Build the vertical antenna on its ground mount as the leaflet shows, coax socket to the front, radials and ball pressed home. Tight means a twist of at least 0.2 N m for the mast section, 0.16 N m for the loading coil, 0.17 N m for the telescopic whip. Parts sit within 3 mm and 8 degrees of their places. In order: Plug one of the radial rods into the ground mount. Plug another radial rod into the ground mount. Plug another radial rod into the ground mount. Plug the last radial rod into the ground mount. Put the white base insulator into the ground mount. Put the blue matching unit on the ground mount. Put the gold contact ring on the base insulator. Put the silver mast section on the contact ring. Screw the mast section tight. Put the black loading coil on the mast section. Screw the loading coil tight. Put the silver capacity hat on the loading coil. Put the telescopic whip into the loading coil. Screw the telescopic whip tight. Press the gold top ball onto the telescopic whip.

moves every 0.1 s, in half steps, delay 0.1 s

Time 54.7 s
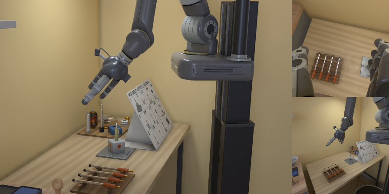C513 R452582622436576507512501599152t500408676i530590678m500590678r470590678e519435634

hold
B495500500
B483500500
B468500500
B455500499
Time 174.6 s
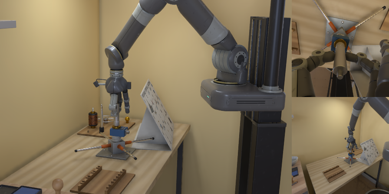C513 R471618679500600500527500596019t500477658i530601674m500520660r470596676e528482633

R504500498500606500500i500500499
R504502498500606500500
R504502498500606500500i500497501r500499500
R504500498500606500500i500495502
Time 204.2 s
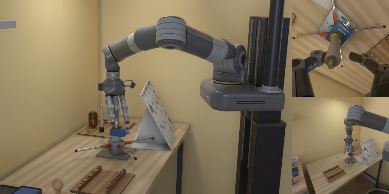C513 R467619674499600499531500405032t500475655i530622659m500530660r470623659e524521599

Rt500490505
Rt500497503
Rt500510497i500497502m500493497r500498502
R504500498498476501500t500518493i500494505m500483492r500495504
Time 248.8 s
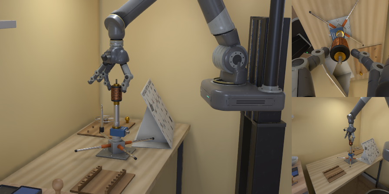C513 R471586679500600500407500537053t500460676i530623659m500537678r470623659e550462659

R499500498500400500500
R501500497500400500500r500503497
R502500499500402500500
R500500500500402500500
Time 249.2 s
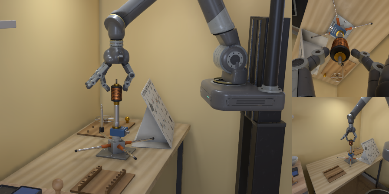C513 R471586678500600500408500461053t500460676i530623659m500537678r470623659e551461662

R500498500500402500500
R500498500500402500500t500501500i500502498m500499500r500502498
R500500500499402498500t500510500m500491500
R500500500499402498500t500503499m500496499
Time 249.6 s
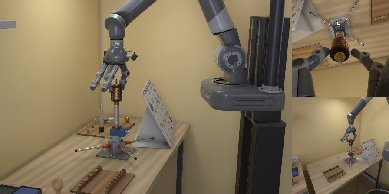C513 R471586678499600500453500412053t500460676i530623659m500537678r470622659e552461665

R500500500500440500500t500502500m500498500
R500500500500520500500t500502499m500497499
R499500498500580500500t500509498i500500499m500488497r500501499e497502481
R500500500500598500500t500514497i500497503m500480495r500497502
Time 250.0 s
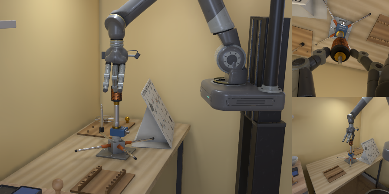C513 R471586678500600500485500401046t500464676i530622660m500533678r470621660e552461667

R500500500500600500500t500516496i500493506m500477493r500493505
R500500500500600500500i500493506r500492506
R500500500500600500500i500492506r500495504
R500500500500600500500i500494505r500498501
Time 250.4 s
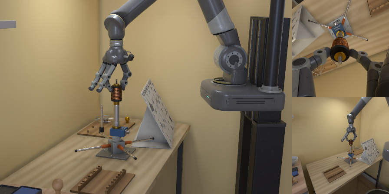C513 R471586678500600500421500439042t500466676i530616665m500531677r470611668e551461663

R500500500500598500500
R501500502500600500500
R501500502500602500500i500497502r500502498
R501500502500604500500i500495503
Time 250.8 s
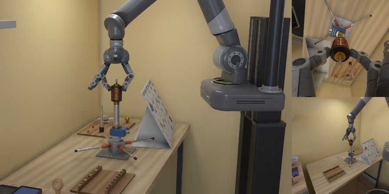C513 R471586678500600500401500512042t500466676i530609669m500531677r470604673e550462660

R501500502500604500500
R500500500500602500500
R503500501500602500500i500498501e497504472
R503500501500604500500i500498501
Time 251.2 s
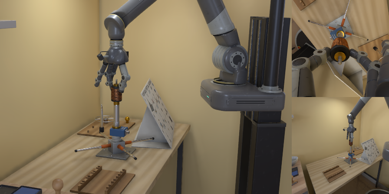C513 R471586679500600500440500580042t500466676i530604672m500531677r470602674e550462656

R502500499502604499500
R502500499502604499500t500515496i500497501
R503500501500606500500
R502500499501608502500i500497501
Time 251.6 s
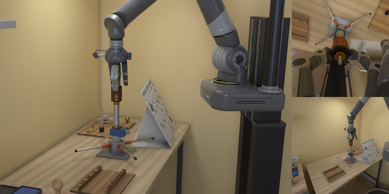C513 R471586679500600500517500599042t500466676i530602674m500531677r470602674e548464649

R502500499501608502500i500496502r500506496
R502500499500608500500
R502500499500608500500i500496502
R502500499500610500500
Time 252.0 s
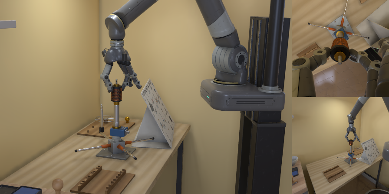C513 R471586678500600499590500544042t500466676i530597676m500531677r470602674e547467639

R499500503500612500500
R500500504502610499500
R502500508502610499500
R502500504500598500500
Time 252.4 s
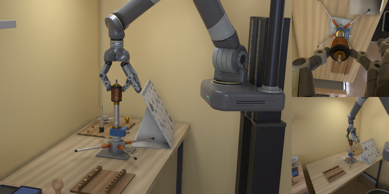C513 R471586678500600500596500472041t500465676i530595676m500530677r470603674e545471631

R501500502500556500500
hold
hold
R503500501500502500500t500515496i500499500m500481494e497506490
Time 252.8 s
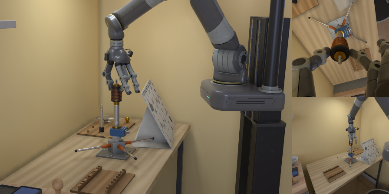C513 R471586678500600500574500433042t500465676i530595676m500530677r470603674e542476624

Rt500507499m500491498r500502499e496512484
R501500502500502500500t500499500i500501500m500501500r500501500
Rt500498500i500501500m500502500
Rt500497500m500503500
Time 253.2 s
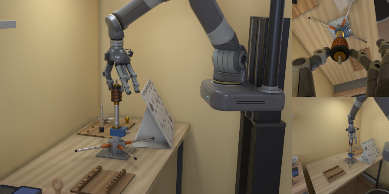C513 R471586678500600500574500432044t500464676i530595676m500532678r470603673e541477622

Rt500496500m500503500r500499500
Rt500494500i500511494m500507500r500508495
Ri500517490r500514491
Rt500497500i500517490r500517487
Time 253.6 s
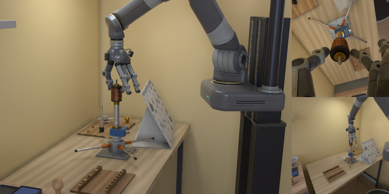C513 R471586678500600500574500432054t500460676i530600674m500537678r470606671e541477622

Ri500516489r500512491
Ri500514490r500509492
R499502498i500510492r500509492
Ri500506495r500508493
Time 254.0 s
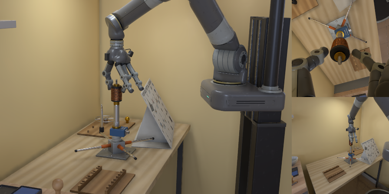C513 R471586678500600500574500432058t500458676i530620661m500540678r470618663e541477622

R500500500i500503497r500507494
Rr500503497
Rr500503497
R500488500e502502492
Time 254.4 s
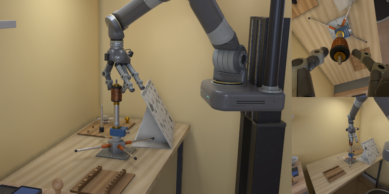C513 R471586678500600500574500432058t500458676i530624657m500540678r470623659e541478622

R500468500e507504483
R500450500e513498486
R501436502e520490494
R499438512500498500500t500505500m500492501e514490501
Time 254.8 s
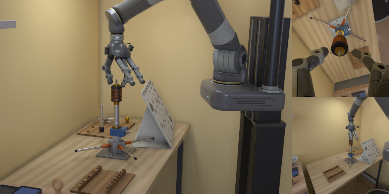C513 R471578678500600500574500432058t500458676i530624657m500540678r470625657e543478619

R495452525503494501500m500490501
R490470550504486503500t500505500m500495500
R486486580506476503500t500505500m500495500
R481496601507470505500t500506500
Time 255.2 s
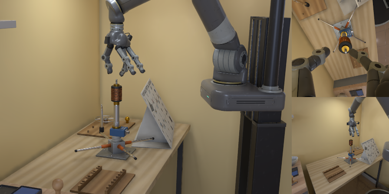C513 R469568689498600503581504441046t500463676i530624657m500532678r470625657e543475625

R479498611510466506500t500502499m500495499r500499501
R479504615510464506500t500507498i500496504m500489497r500495504
R479512615513464507500t500502500i500501500m500501500r500501500
R480524612513464507500m500503501r500501499
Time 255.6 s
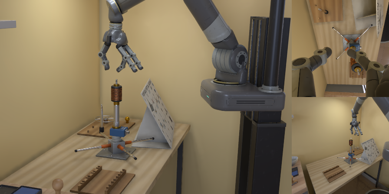C513 R464569711493599508592509462034t500468675i530623658m500525677r470622659e537474636

R482536607514462506500
R483550604516462505500
R482560598516462505500
R483568593516464505500
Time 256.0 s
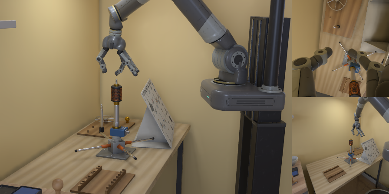C513 R460578735487598515599514492039t500468676i530623658m500530678r470624657e528477650

R484576590516464505500
R486582584518464504500
R486586580518466504500
R487588575517466502500
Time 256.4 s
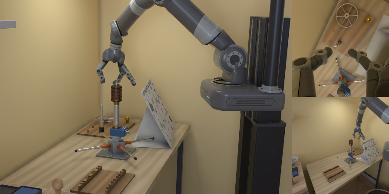C513 R456595755480596521596515521039t500468676i530623658m500530678r470624657e519484664

R486592573519466501500
R488594572519468501500
R488592572518468500500
R488592572518468500500
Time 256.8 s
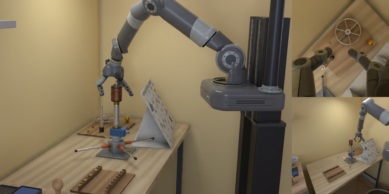C513 R452618774474592528586509550039t500468676i530623658m500530678r470624657e512496686

R487592570521468500500
R489586560518474500500
R492576540512482501500
R496564522507490501500
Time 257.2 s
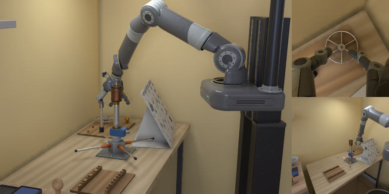C513 R450634786469589533575502566039t500468676i530623658m500530678r470624657e511506699

R498550510505496502500
R498532501
R499514498
hold
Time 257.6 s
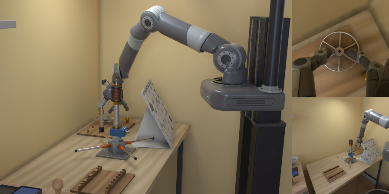C513 R449643789468588534573500568039t500468676i530623658m500530678r470624657e511513707

hold
hold
hold
R500514500
R500526500
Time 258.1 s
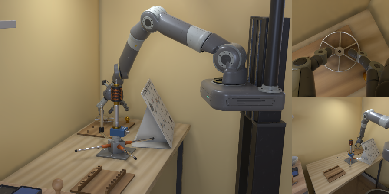C513 R449644788468588534573500568039t500468676i530623658m500530678r470624657e511513707

R498530501
R498524501t500504500m500495500
R500522500t500512500m500487500
R500520500t500512500
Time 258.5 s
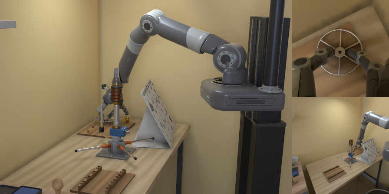C513 R449650788468588534573500568035t500469676i530623658m500528678r470624657e511517709

R500512500t500512500m500493500
Rt500505498i500500499m500491496r500499501
Rt500512494i500497503m500478490r500494505
Rt500519491i500493505m500467484r500493506
